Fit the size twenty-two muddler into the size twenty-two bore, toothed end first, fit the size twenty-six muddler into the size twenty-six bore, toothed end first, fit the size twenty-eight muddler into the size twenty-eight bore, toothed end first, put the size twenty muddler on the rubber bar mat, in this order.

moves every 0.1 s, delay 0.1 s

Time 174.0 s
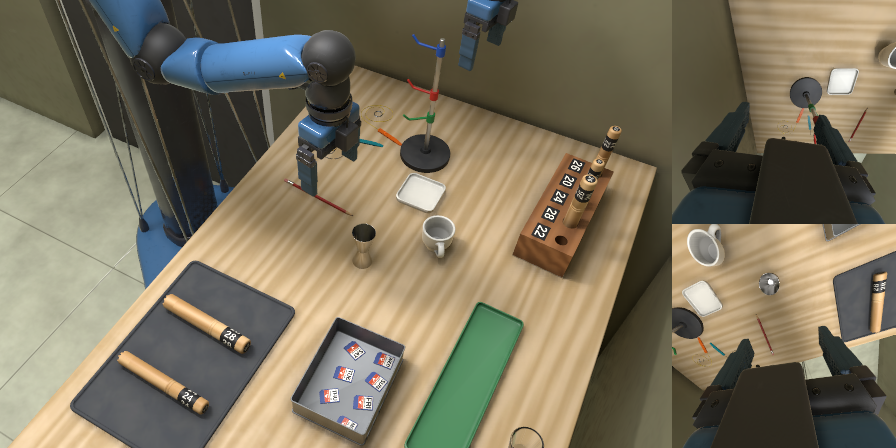C552 R494696431500600500437500422094e424660463 L566690506500600500437500422094e498656542

hold
B500500497
B501499489
B503497479
B505495468
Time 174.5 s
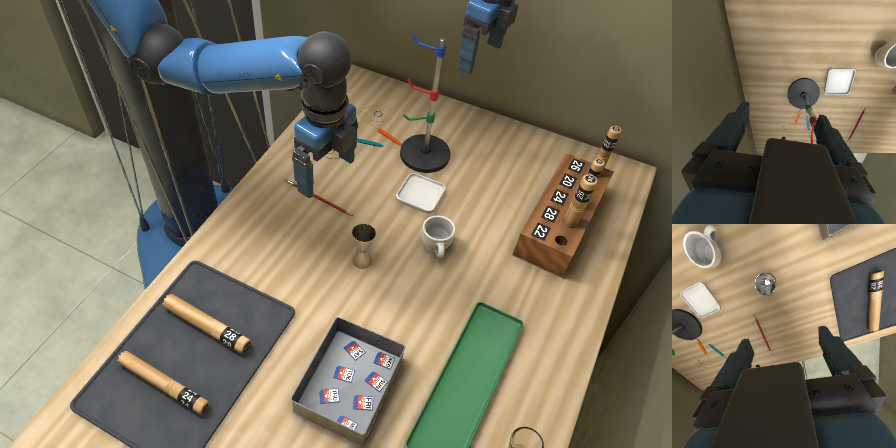C552 R492696429500600500435500424094e423660463 L566690503500600500435500424094e498656540

B506494458
B506493449
B507492442
B508491435
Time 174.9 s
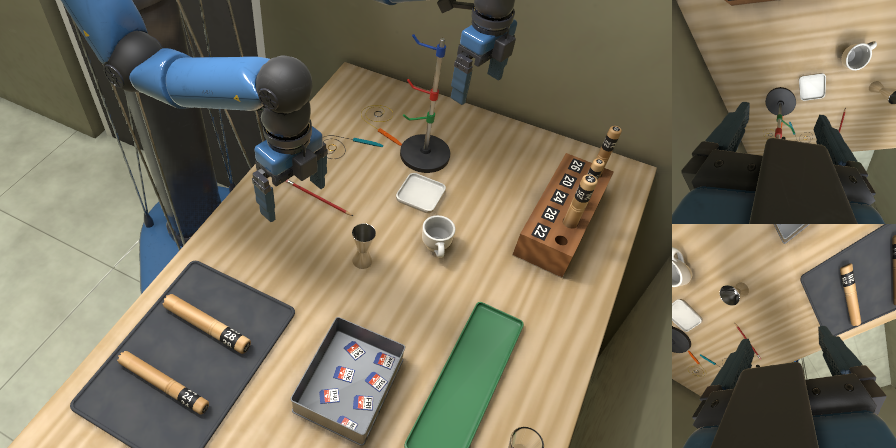C552 R477696414500600500425500434094e414660458 L560691477500600500425500434094e499656525

L499499501 B509490430
B509489426
B510489423
B510489422
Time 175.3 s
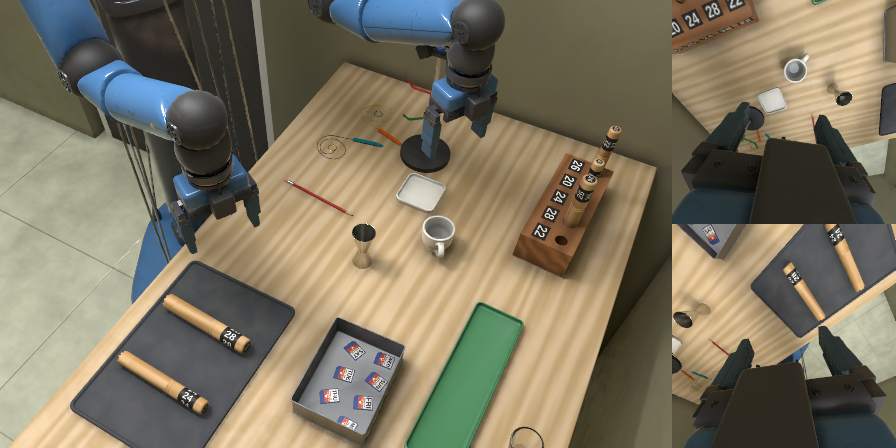C552 R449696396500600500412500452094e398660453 L544691439500600500413500452094e495656501

B510489424
B509489426
B508490429
B508491434
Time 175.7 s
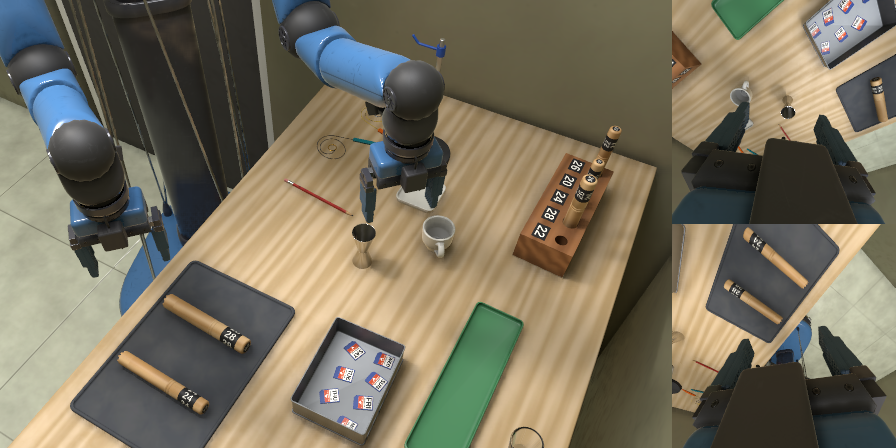C552 R415696384500600500404500473094e380660451 L518691404500600500404500473094e485656475

B508492441
B507493449
B505494457
B504495467
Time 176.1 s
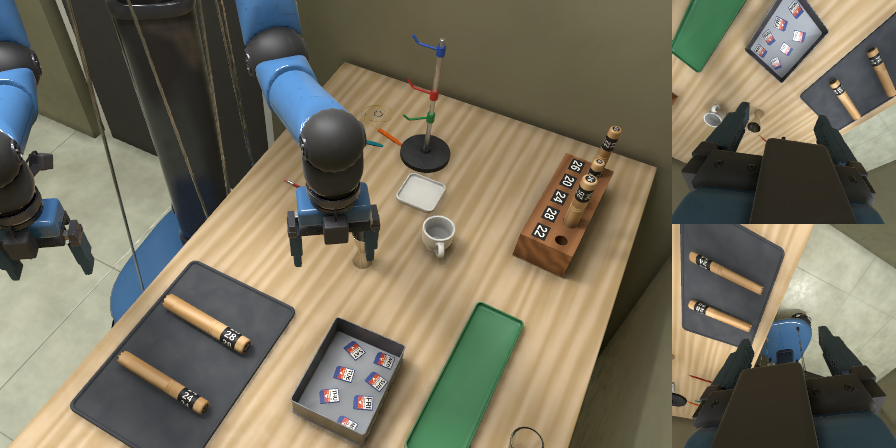C552 R389696381500600500400500491094e365660453 L494690382500600500400500490094e473656457

B503497477
B502499488
hold
hold
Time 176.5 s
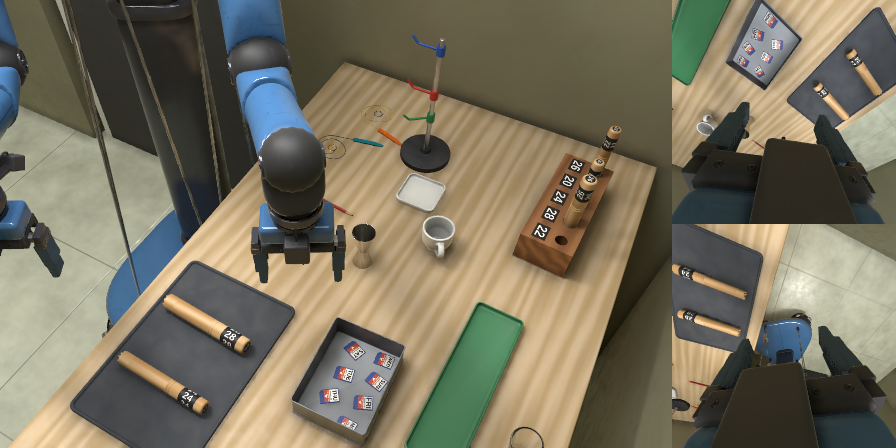C552 R380696380500600500400500497094e359660454 L485690376500600500400500496094e467656450

hold
hold
hold
hold
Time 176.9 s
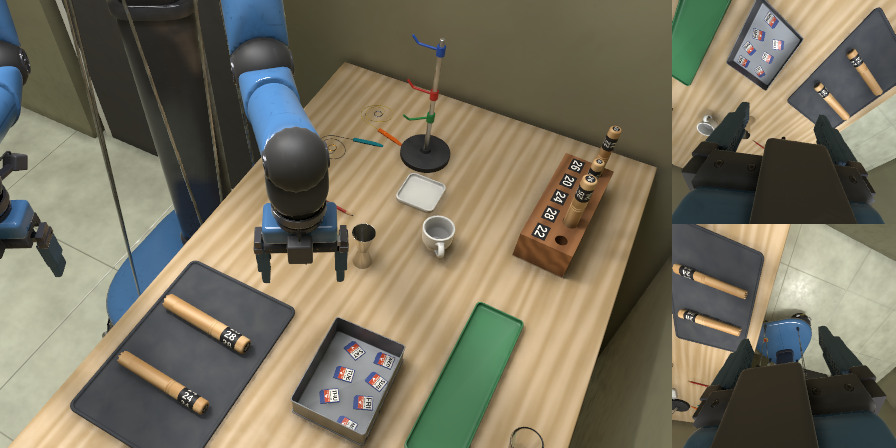C552 R381696381500600500400500496094e359660454 L485691376500600500400500496094e467656450

L505500505499498499500
L512500511498495497500
L522501519496491495500
L531500526494488493500
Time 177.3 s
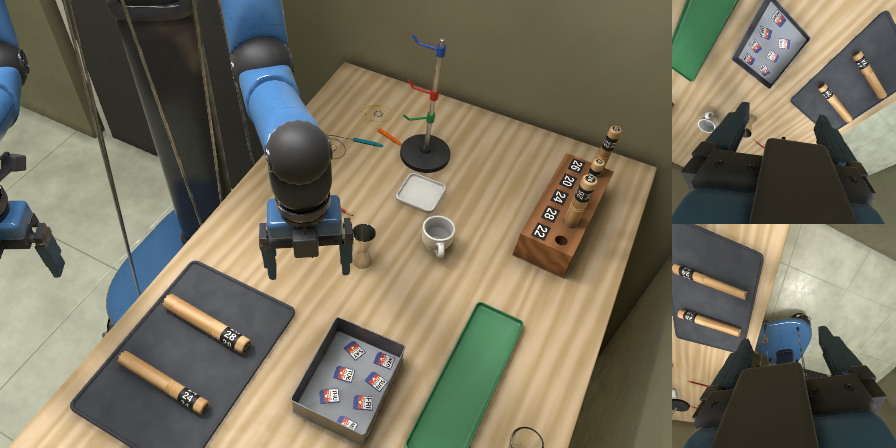C552 R381696380500600500400500496094e359660454 L489691379503600498400503491094e467657452

L535500530493486492500
L536499531493486491500
L537498530493486491500
L538498530493485491500
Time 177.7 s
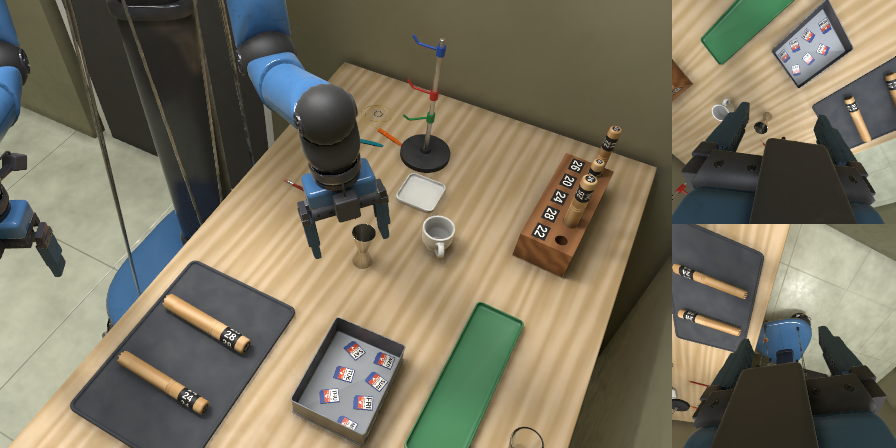C552 R381696381500600500400500496094e359660454 L504690392517598489406513470094e467662466

L538498530493485491500
L539497530493486491500
L540497530493486491500
L540497530493485491460
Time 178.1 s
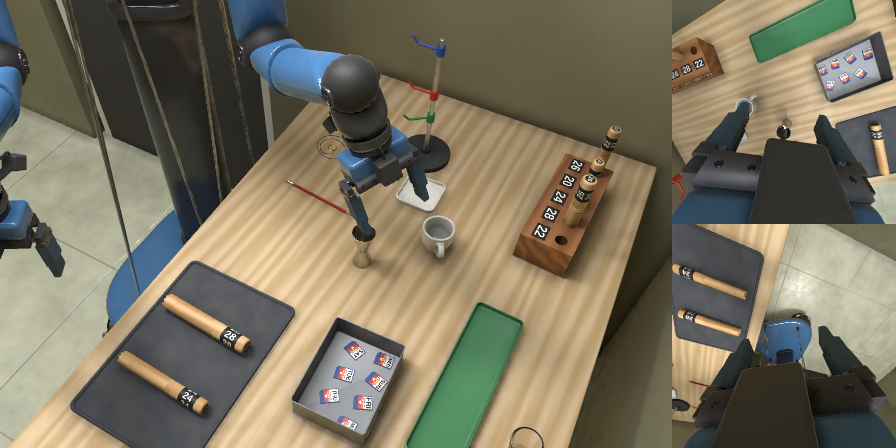C552 R381696380500600500400500496094e359660454 L522689406532593484417520448094e465666477

L540497530493485491460
L541497529494485491460
L542497529494485491500
L542497529493485490460
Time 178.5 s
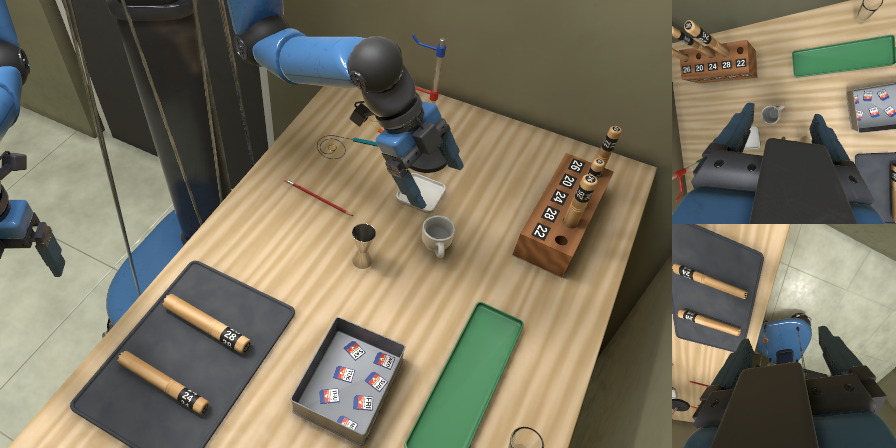C552 R381696381500600500400500496094e359660454 L540688419548586484435523428074e464667485

L543498529493486490467
L543499529493486491500
L543499529493485491500
L544500528493485491500
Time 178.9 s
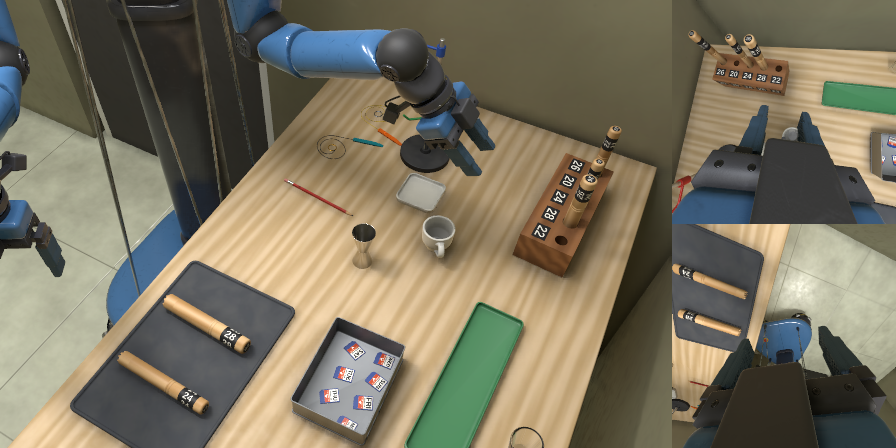C552 R381696381500600500400500496094e359660454 L561687434564576488459522412034e463667488

L545502528493485491500
L545502528493485491500
L545503528493486491500
L546505528493486491500
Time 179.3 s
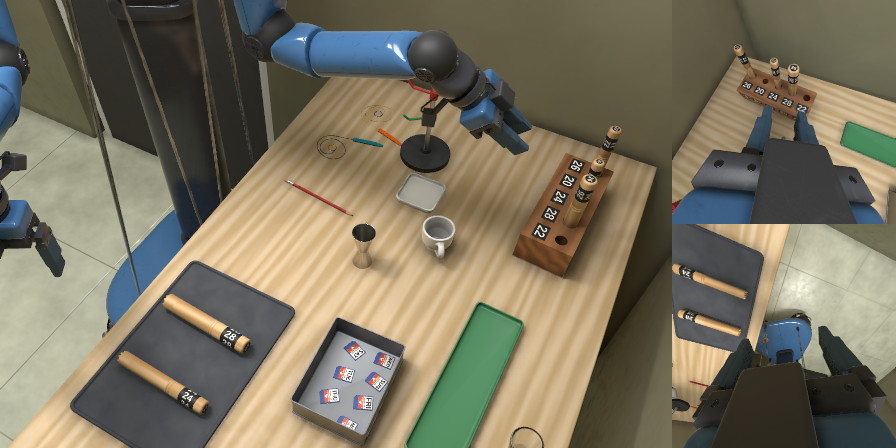C552 R381696380500600500400500496094e359660454 L578688445574567495479517404034e467667488

L546507527493485491500
L546508527493485491500
L545509526493486491500
L542509523493487492500
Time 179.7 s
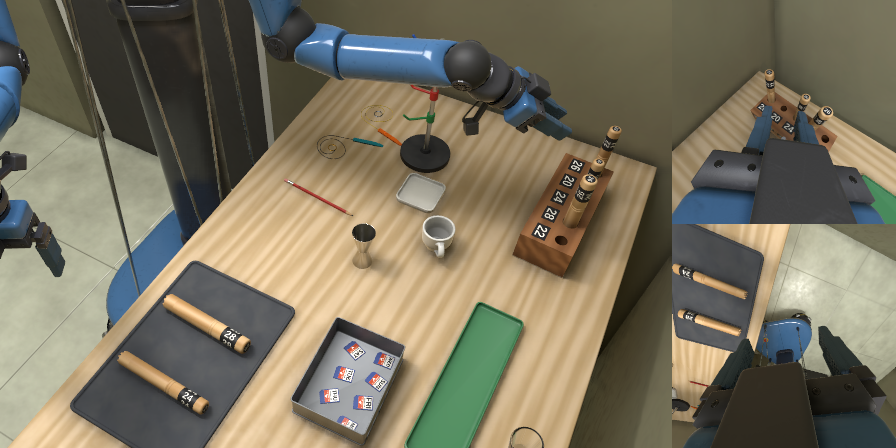C552 R381696381500600500400500496094e359660454 L599691458582556507503507400034e475665485

L531507517495490494500
L520505510497494496500
L509503504
L502500501
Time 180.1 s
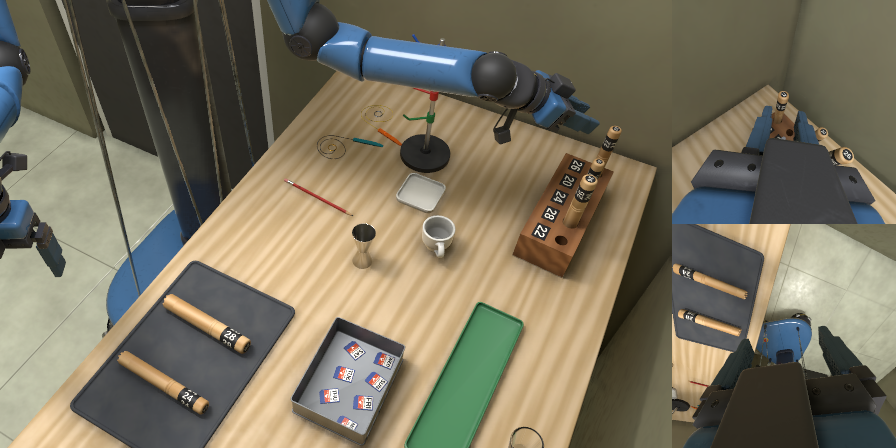C552 R381696381500600500400500496094e359660454 L611695465585550514516500401034e485662484

hold
hold
R500500500 L500501500
R500504500e500505500 L500505500e500504500
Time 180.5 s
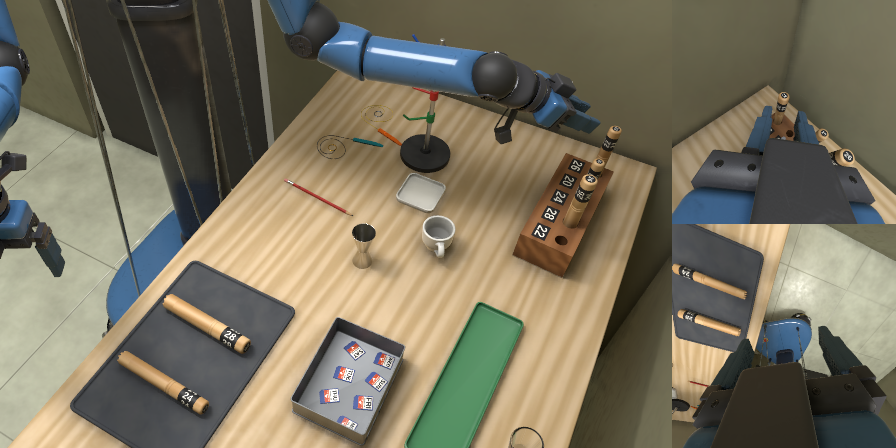C552 R381696381500600500400500496094e359660454 L611694465585550514516500401034e485662484

R500512500e500513500 L500512500e500512500
R500520500e500519500 L500519500e500519500
R500524500e500521501 L500524500e501521500
R500524500e500521501 L500524500e501520500
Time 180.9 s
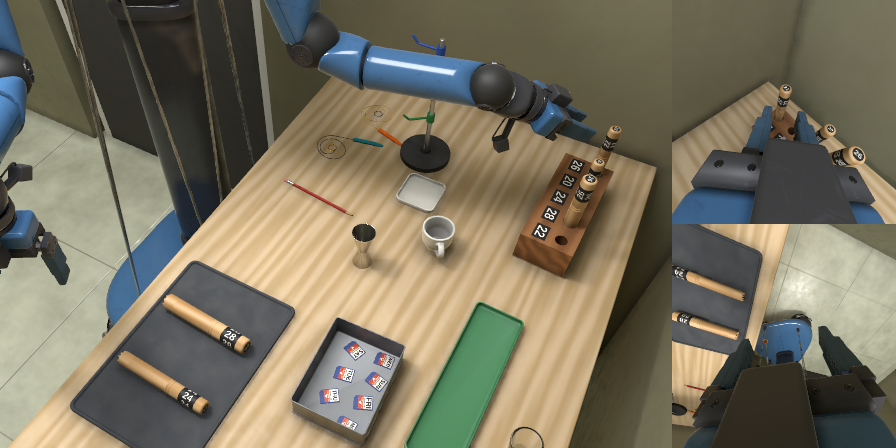C552 R381703381500600500400500496094e359664454 L611701465585550514516500401034e485667484

R500521500e500520501 L500521500e500520500
R500519500e500520500 L500519500e500520500
R500519501e500520500 L500519500e500520500
R500516501e500520499 L500515500e500520500
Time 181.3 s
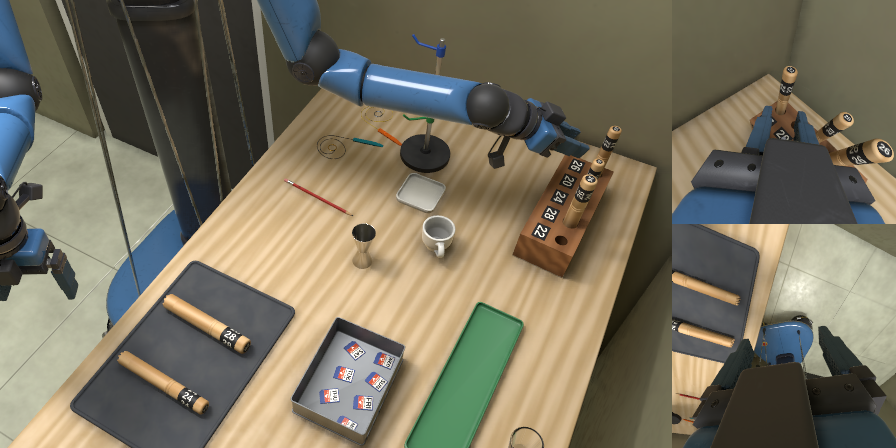C552 R381713380500600500400500496094e359674454 L611711465585550514516500401034e485676484

R500508500e500514499 L500508500e500515500
hold
hold
hold
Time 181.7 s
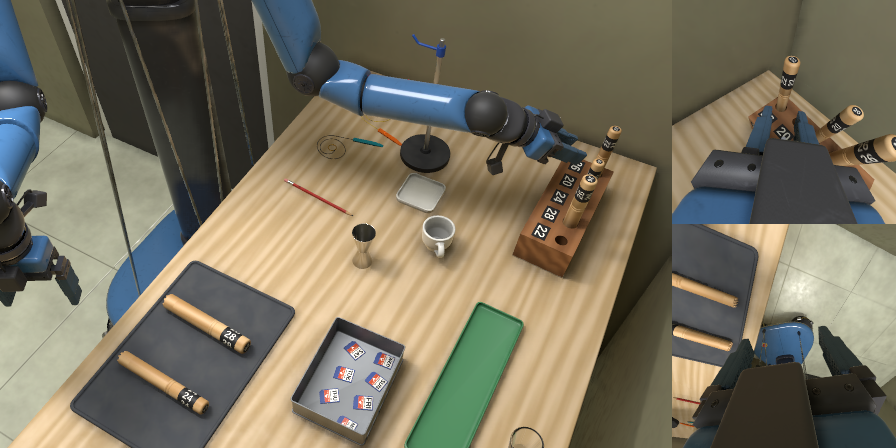C552 R381716380500600500400500496094e359680454 L611714465585550514516500401034e485682484

hold
L507507501
L516515502500499500500
L528522504
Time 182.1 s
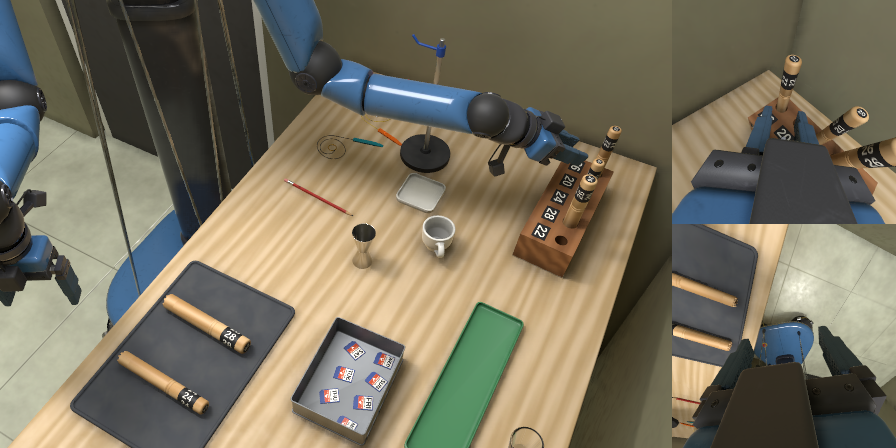C552 R381716381500600500400500496094e359679454 L613716465585550514516500401034e487681483

L536526506
L532521506
L522512504
L511504502
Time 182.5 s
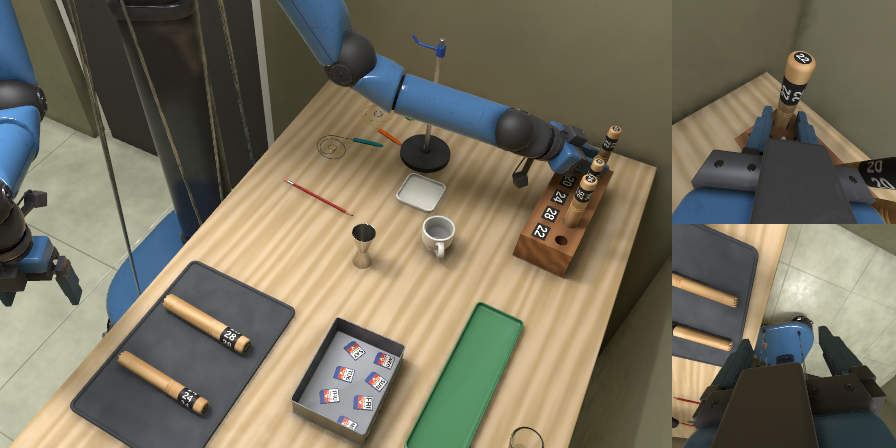C552 R381716380500600500400500496094e359679454 L627726468585550515517500401034e501674481

hold
hold
L499500500500500500466
hold
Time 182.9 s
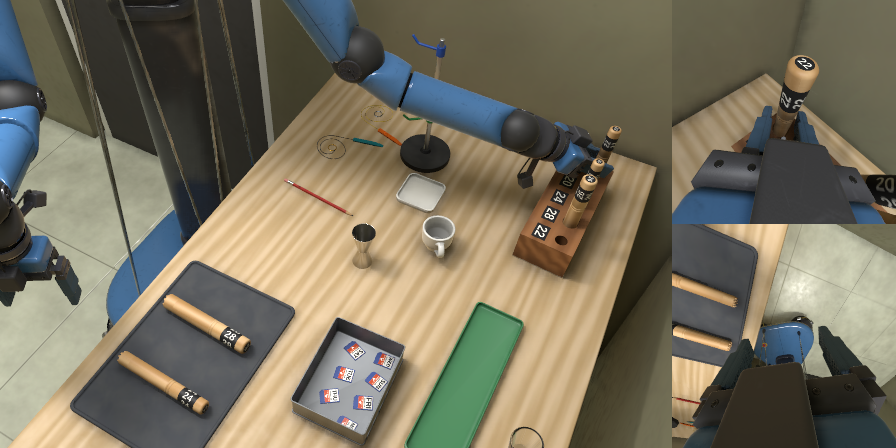C552 R381716380500600500400500496094e359679454 L628726468585550515517500401034e505672480

hold
hold
hold
hold
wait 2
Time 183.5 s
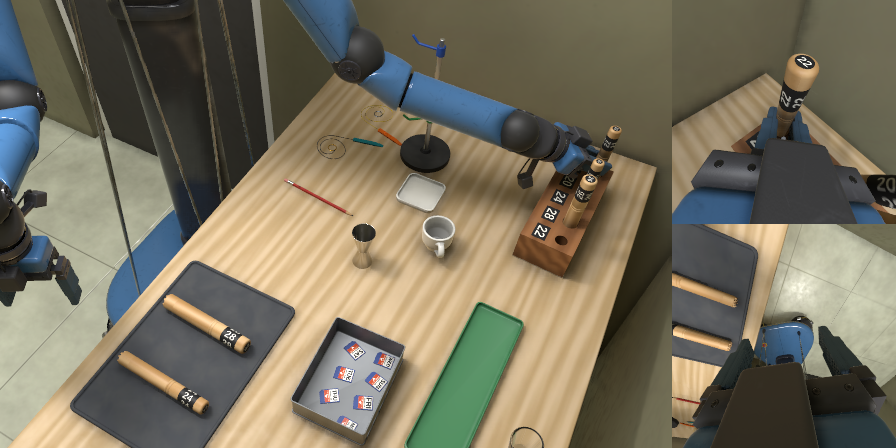C552 R381716380500600500400500496094e359679454 L628726468585550515517500401021e505672480

L500490500
L500478500
L500465500
L499459501
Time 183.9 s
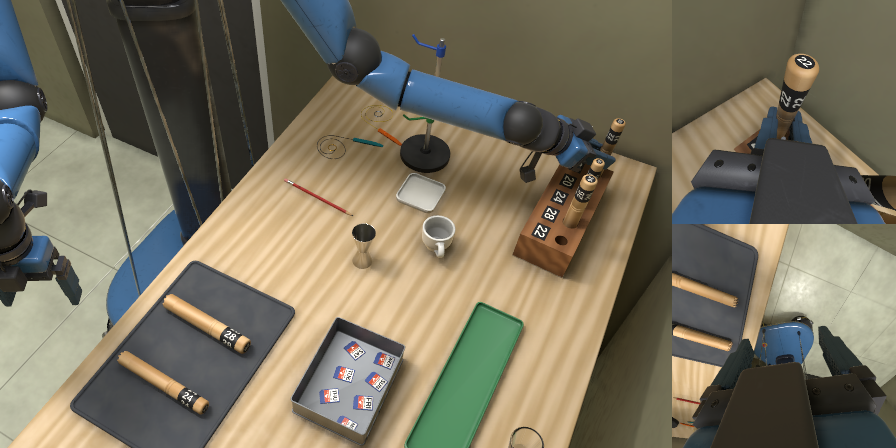C552 R381716380500600500400500496094e359679454 L628720468585550515517500401021e504673480

L496466503500501500500
L490479506500502500500
L481490509500503499500
L473497508500505499500
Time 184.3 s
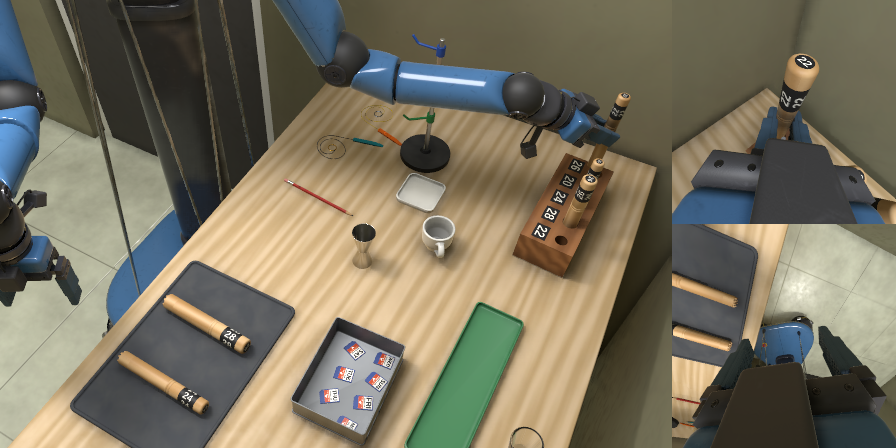C552 R381716380500600500400500496094e359679454 L625707469586550512514500401021e499676482

L470500497500506500500
L471499483500507500500
L472500468500508500500
L472500458500508500500
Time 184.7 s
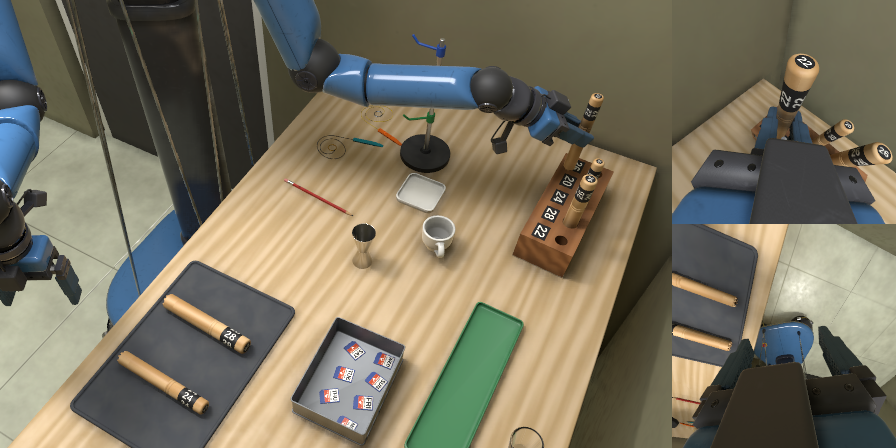C552 R381716381500600500400500496094e359679454 L612707466586550504505500400021e486682486

L472500455500508500500
L473500455500508500500
L474500456500508500500
L476500457500508500500
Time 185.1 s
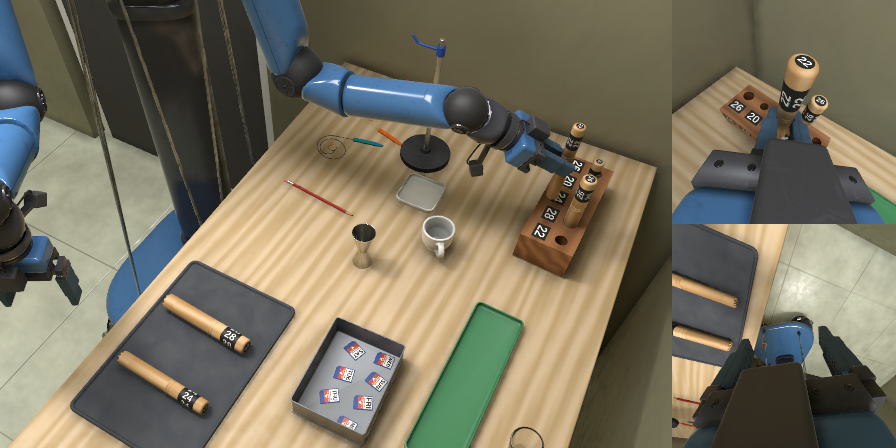C552 R381716380500600500400500496094e359679454 L600707445586550493492500400021e478684484

L487500462500508500500
L500500467499507500500
L513500473499506500500
L520502480500505500500
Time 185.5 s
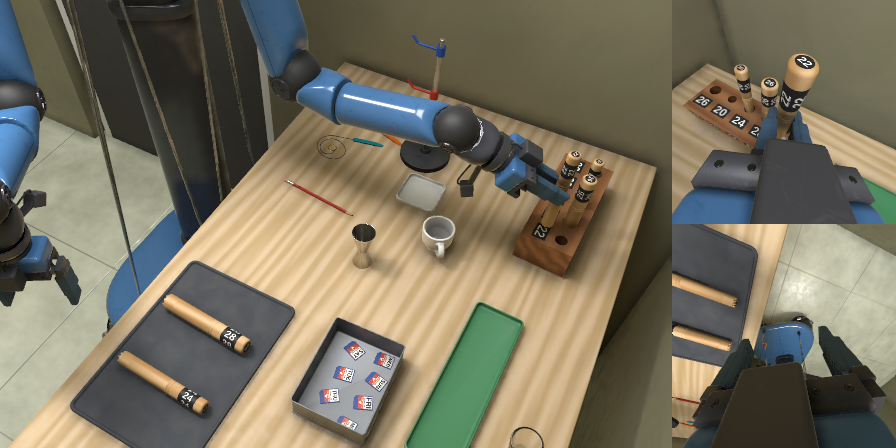C552 R381716380500600500400500496094e359679454 L596707429585550484482500402021e477684481

L517505488500504500500
L508508495
L502505499
hold
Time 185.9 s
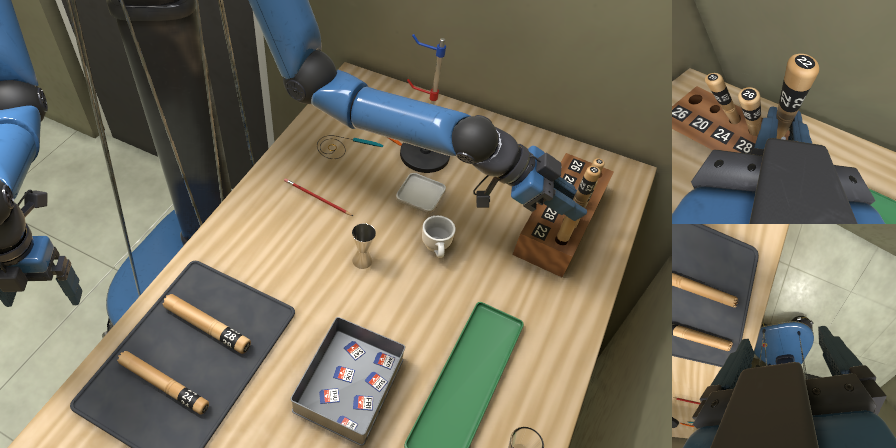C552 R381716380500600500400500496094e359679454 L602710424584550480477500403021e484681477

hold
hold
L500502500
L499504500
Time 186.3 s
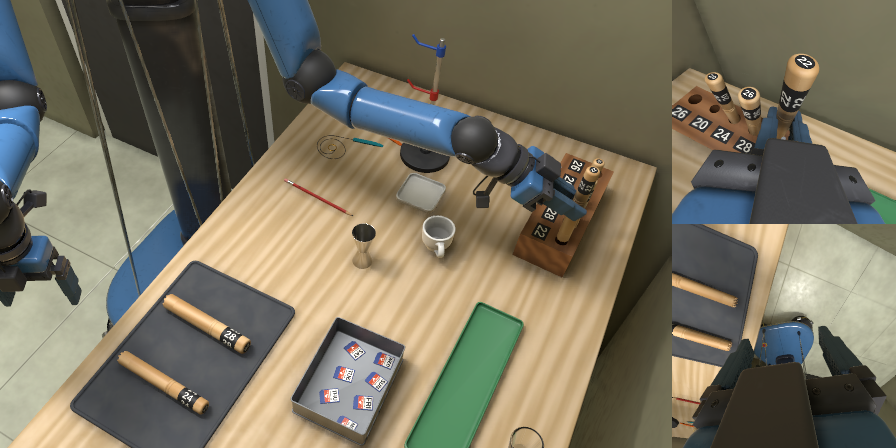C552 R381716380500600500400500496094e359679454 L602710424584550480477500403021e484681477

L499506500
L499508501
L500513501
L500520500
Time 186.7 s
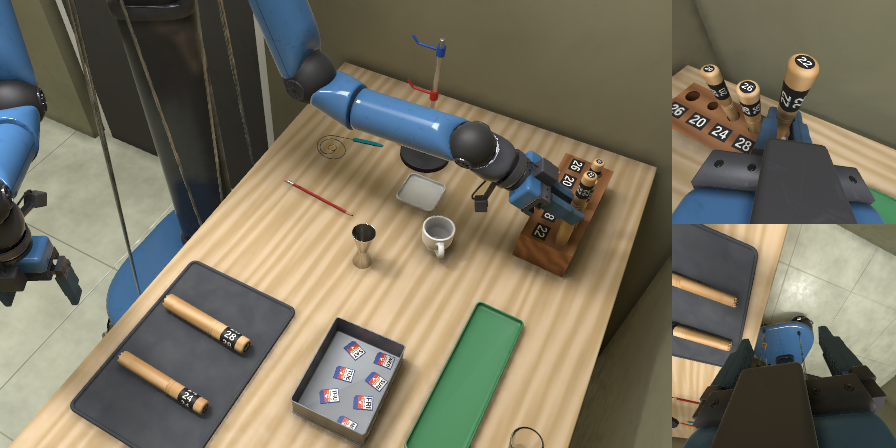C552 R381716380500600500400500496094e359679454 L602713425584550480477500403021e484681477

L500523500
L500524500
L500520500
L499514500
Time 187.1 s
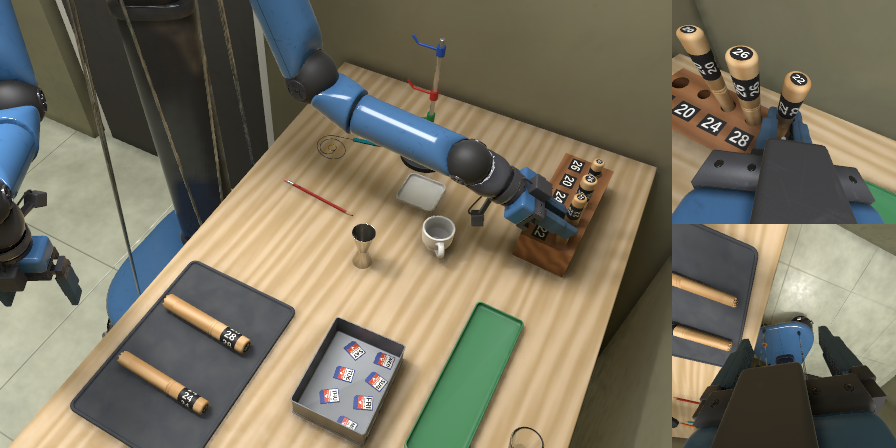C552 R381716380500600500400500496094e359679454 L602724425584550480477500403021e485681477

L499507500
hold
L500500500
hold
L500500500500500500513
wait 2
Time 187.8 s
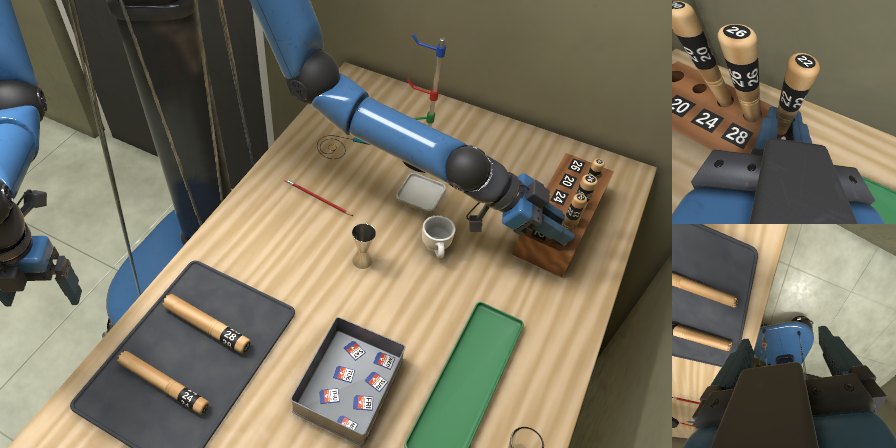C552 R381716381500600500400500496094e359679454 L602727424584550480477500403021e485681476

hold
hold
hold
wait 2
L490499503500501500500
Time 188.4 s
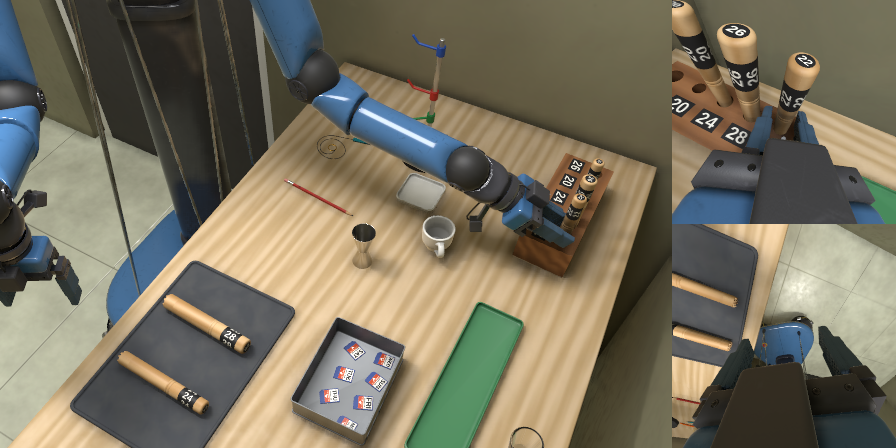C552 R381716380500600500400500496094e359679454 L602727424584550480477500403034e485681476

L481499506500502500500
L477499509500504500500
L480496514500506500500
L494492523500509500500
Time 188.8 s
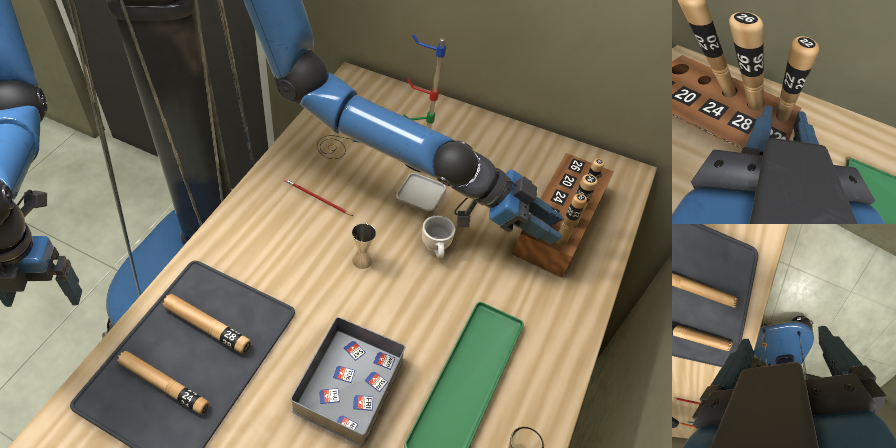C552 R381716380500600500400500496094e359679454 L595726427584550477474500403034e479684480

L508489529500511500504
L513489527500510500500
L511492519500508500500
L506495509
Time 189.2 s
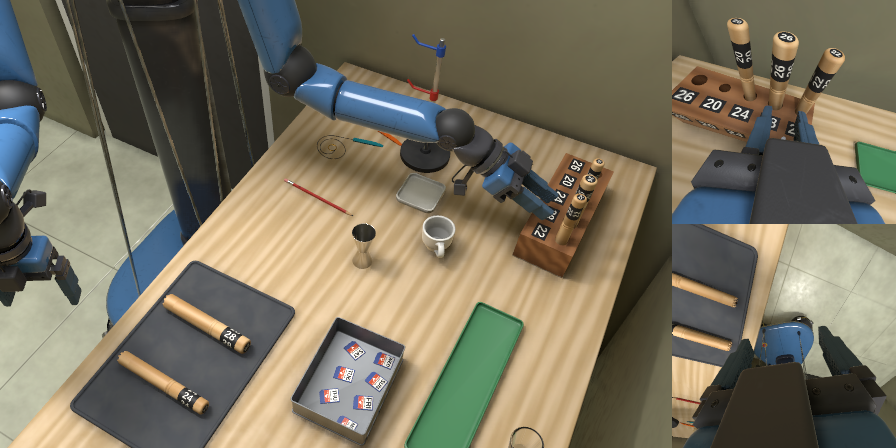C552 R381716381500600500400500496094e359679454 L596722438579550466460500408038e475685487

L501498503
hold
L500500500
hold
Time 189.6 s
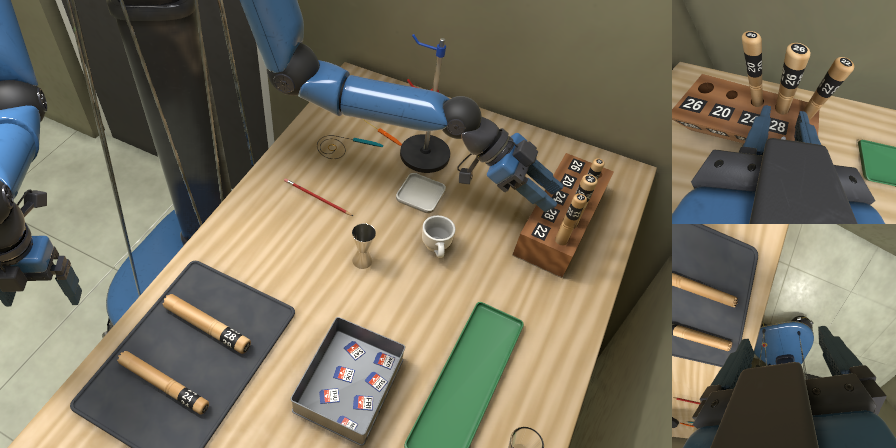C552 R381716380500600500400500496094e359679454 L597721440578550463457500410038e476685487

hold
hold
L505502497
L511505494
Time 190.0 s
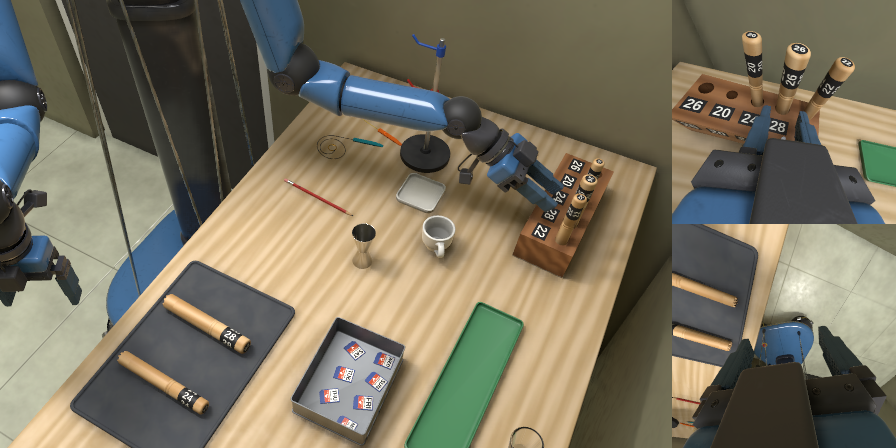C552 R381716381500600500400500496094e359679454 L597721440578550463457500410038e476685487

L518508491
L522510490
L520508491
L514506493
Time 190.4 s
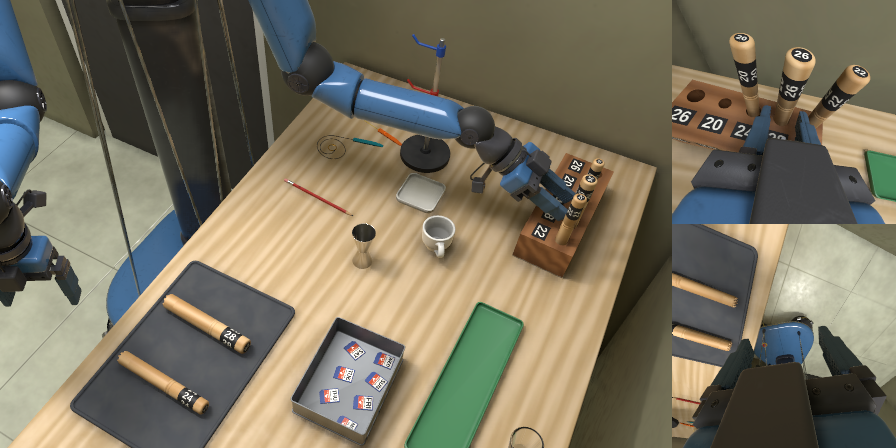C552 R381716380500600500400500496094e359679454 L605725437578550463457500410038e484682484

L507503496
hold
L499499501
L499499501500500499462
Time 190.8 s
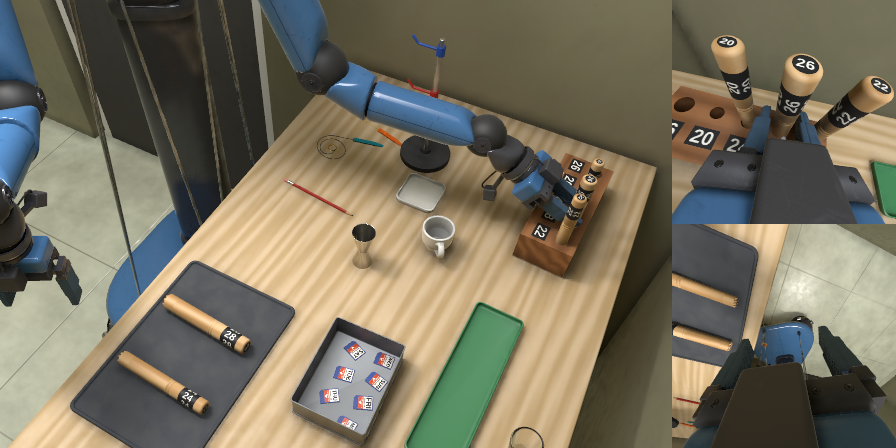C552 R381716380500600500400500496094e359679454 L609727434578550463457500410038e489680482

hold
hold
hold
hold
